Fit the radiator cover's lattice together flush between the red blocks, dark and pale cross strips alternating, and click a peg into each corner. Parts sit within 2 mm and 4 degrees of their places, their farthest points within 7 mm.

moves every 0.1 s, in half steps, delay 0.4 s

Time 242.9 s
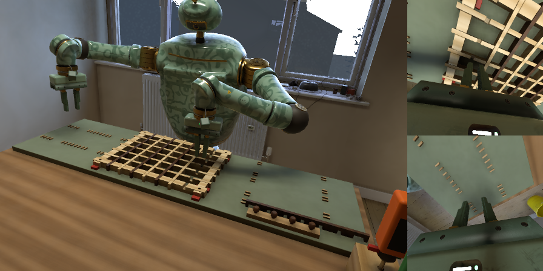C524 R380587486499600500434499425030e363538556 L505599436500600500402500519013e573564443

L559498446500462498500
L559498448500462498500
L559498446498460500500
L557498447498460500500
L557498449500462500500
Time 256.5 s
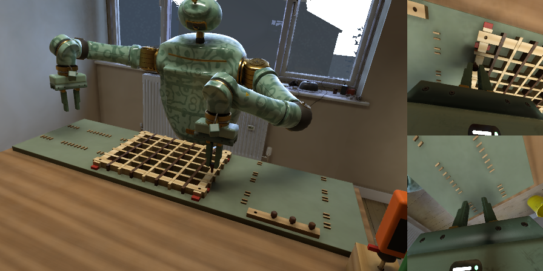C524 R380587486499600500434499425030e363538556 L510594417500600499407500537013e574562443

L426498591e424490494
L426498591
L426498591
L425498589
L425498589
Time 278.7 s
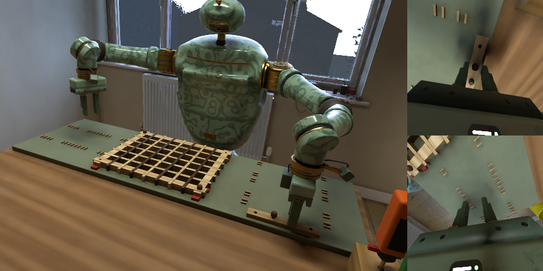C524 R401587479499600500433499426030e384538549 L559605374500600500463500407029e599555435

hold
L500496500
L500482500
L499466504
L493454520
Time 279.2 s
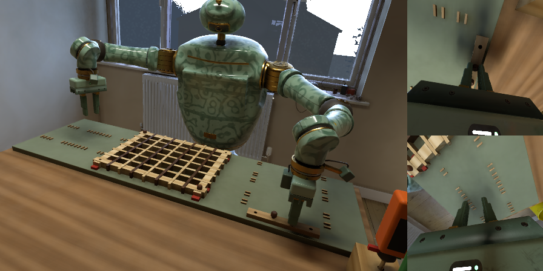C524 R401587479499600500433499426030e384538549 L560605374499600499463499407014e600556435

L484454543
L473466573
L465482596
L459494607
L458496610
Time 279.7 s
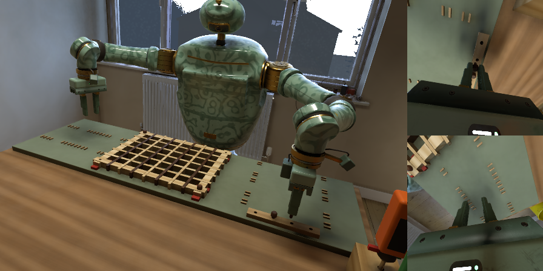C524 R401587479499600500433499426030e384538549 L558598377499600499463499407013e601553435

L458498612
L458498612
L458498610
L458498610
L458498612
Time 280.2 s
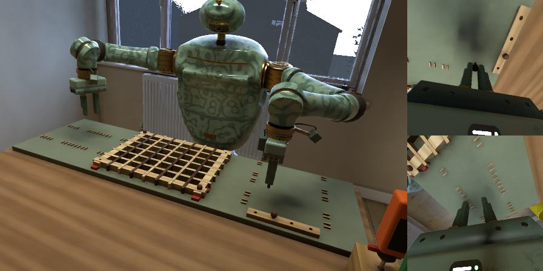C524 R401587479499600500433499426030e384538549 L549594402500600499463499407013e610550439

L458498612
L458498610
L457500608
L459504605
L463510596
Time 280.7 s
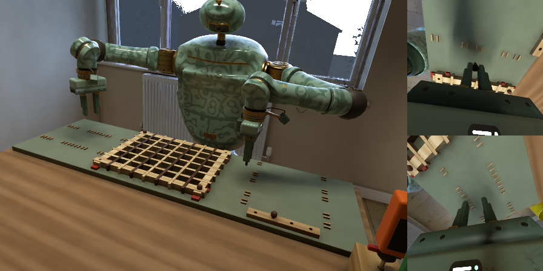C524 R401587479499600500433499426030e384538549 L538594431500600499463499407013e610548438

L474518569
L486522541
L494516518
L498506507
hold
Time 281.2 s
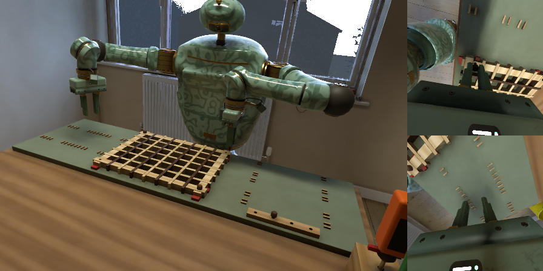C524 R401587479499600500433499426030e384538549 L528596456501600499463499407013e597545433

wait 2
L500502500
L500506500
L500510500
L500512500
L500512500
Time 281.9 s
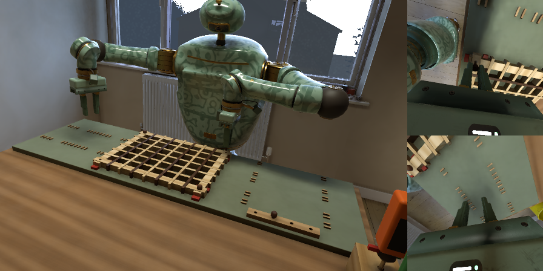C524 R401587479499600500433499426030e384538549 L527599460500600499463500407013e593546432

L500510502
L500510502
L500512502
L500512502
hold
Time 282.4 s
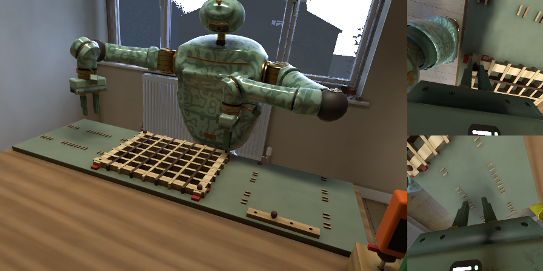C524 R401587479499600500433499426030e384538549 L526601459500600499463500407013e593548432

hold
hold
L502508500
L502514500
L500520502
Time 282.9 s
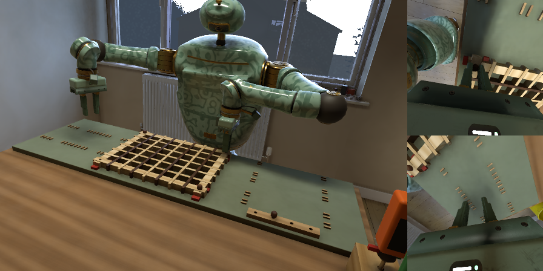C524 R401587479499600500433499426030e384538549 L526604459500600499463499407013e593550432

L500522502e501524504
hold
hold
hold
hold
L500510502
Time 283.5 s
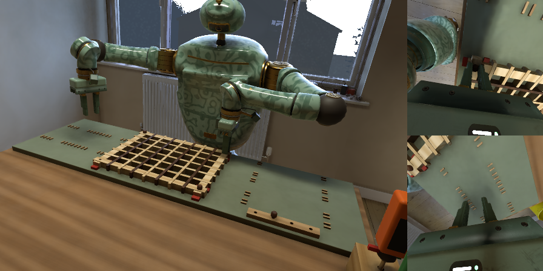C524 R401587479499600500433499426030e384538549 L526605459500600499463499407014e593552433

L500506502500500500511
L500504502
hold
L501502504
L501500504
L502492501
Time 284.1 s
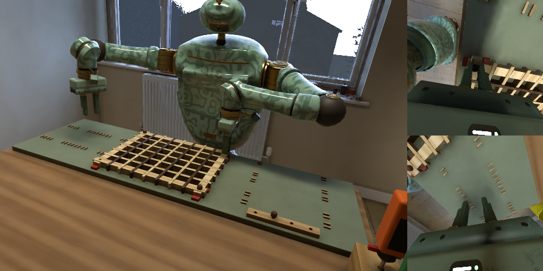C524 R401587479499600500433499426030e384538549 L526605459500600499463499407015e593552433

L502478500
L500464500
L500458502500500500506
L500462502
L500472500
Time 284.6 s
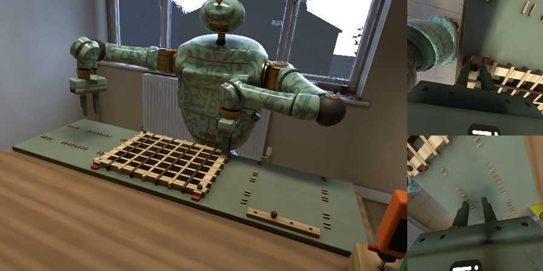C524 R401587479499600500433499426030e384538549 L526605459501600499463500407025e593552433

L500484500
hold
hold
hold
hold
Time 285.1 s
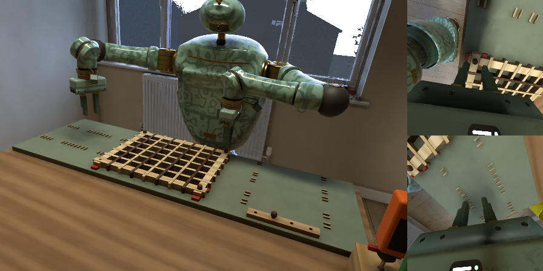C524 R401587479499600500433499426030e384538549 L526596460500600499463499407031e593544432

hold
B500496496
B501485484
B502470469
B502458457
B501453452
B501457456
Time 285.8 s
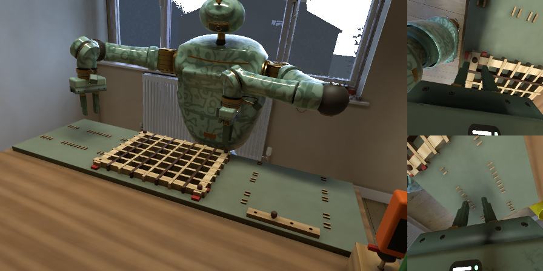C524 R400587480499600500433499426030e384538550 L525596460500600499462499407031e592544432

B501469468
B501484484
hold
hold
hold
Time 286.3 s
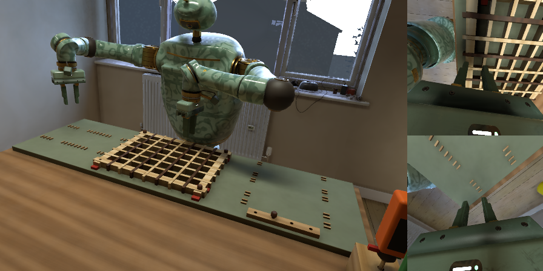C524 R369587509500600499422499437030e365538578 L490595470501600499449499414031e555544432

hold
hold
hold
L511500486
L522500470500498500500
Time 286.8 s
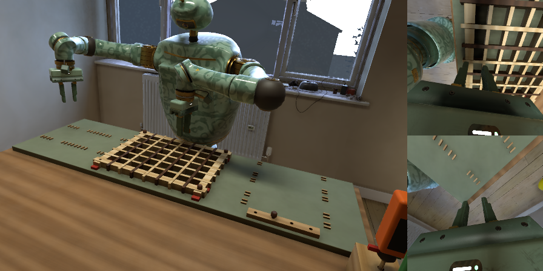C524 R366587512499600500421499438030e362538583 L487595471500600499448499415031e547544432

L537498446500496500500
L550498427500496500500
L560498414500496500500
L564500408500494500500
L565500407
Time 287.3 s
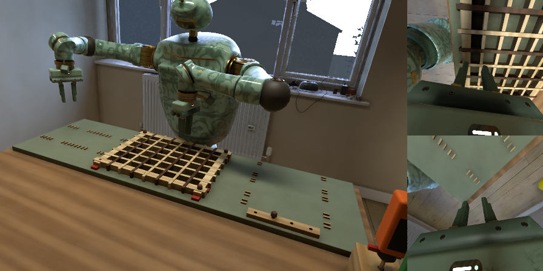C524 R366587512499600500421499438030e362538584 L490596466500600499448500414031e551544432

L565500405497494499500
L565500405497494499500
L565498405497494499500
L565498407500494500500
L565498405
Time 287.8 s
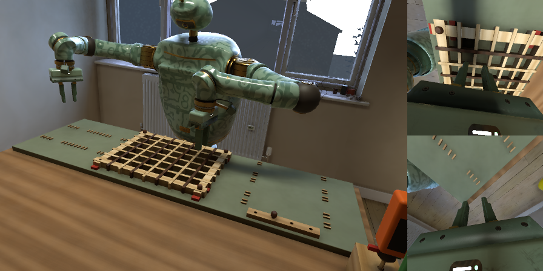C524 R366587512499600500421499438030e362538584 L505595443500600501452500412031e576546439

L565500405497496499500
L563500406497494499500
L563498406497494499500
L565498405498494501500
L565500405500494500500
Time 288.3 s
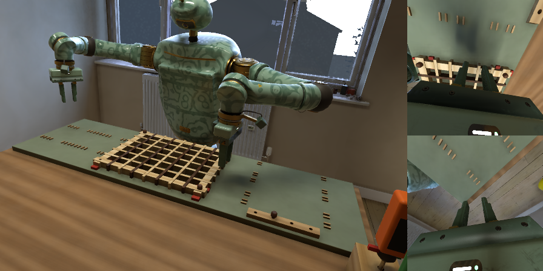C524 R366587512499600500421499438030e362538584 L523595418499600501456500410031e588546447

L563502406499494498500
L558506410497496499500
L551512420497496499500
L535520442
L516526468
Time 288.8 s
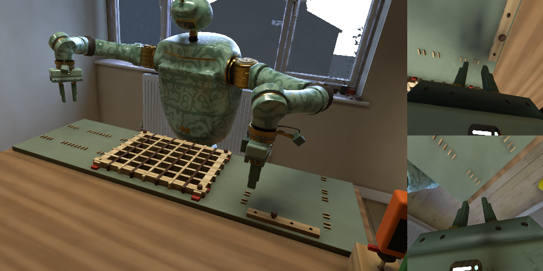C524 R366587512499600500421499438030e362538584 L540595394499600501461501408031e589547447

L505516487
hold
L498500501
hold
hold
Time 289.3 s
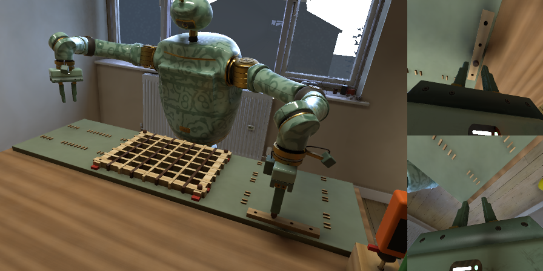C524 R366587512499600500421499438030e362538584 L550600378499600501463500407031e582549443

L498510501
L499522503
L499524503
L498518501
L498510501
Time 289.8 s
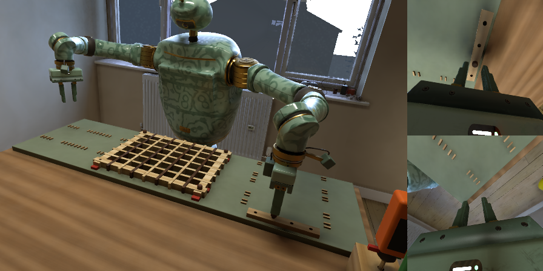C524 R366587512499600500421499438030e362538584 L549600378499600500463500407031e582550443

L500504500
hold
hold
L501498502500500500469
hold
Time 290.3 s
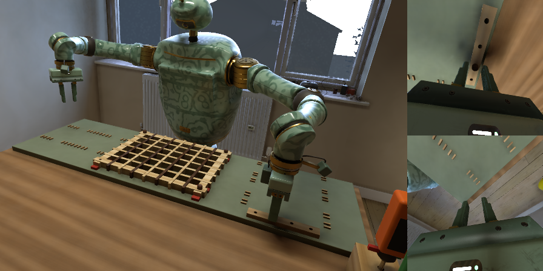C524 R366587512499600500421499438030e362538584 L549605378499600500463500407031e582552443

hold
hold
L500496500
L500484500
L496468502
L484456509
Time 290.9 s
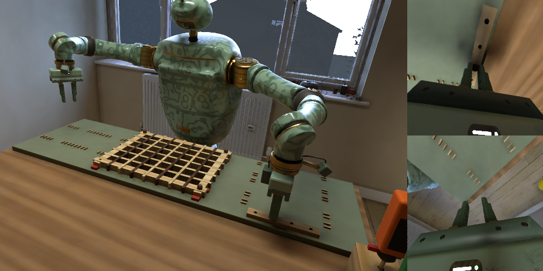C524 R366587512499600500421499438030e362538584 L549605378499600500463500407014e582552443

L466454517
L436466529
L410480539
L399492544
L397496544501500502500
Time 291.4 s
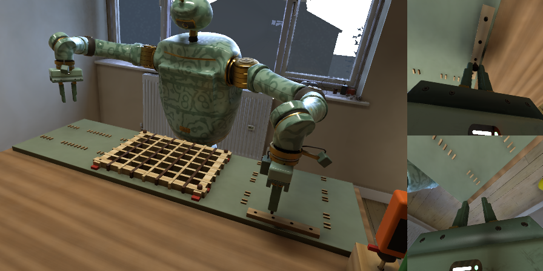C524 R366587512499600500421499438030e362538584 L547598379499600500463499407013e582550443

L398498546e464496483
L398498546e456492480
L398498546
L398498546
L399498544
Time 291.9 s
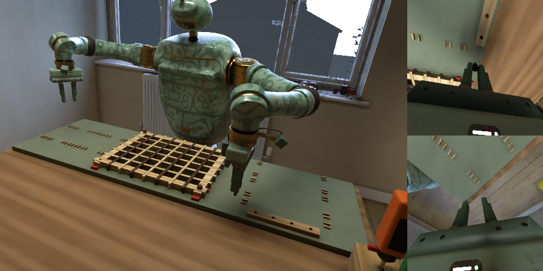C524 R366587512499600500421499438030e362538584 L523595390499600500463499407013e576549440

L399498544
L398498546
L398496546
L398496546
L399498544
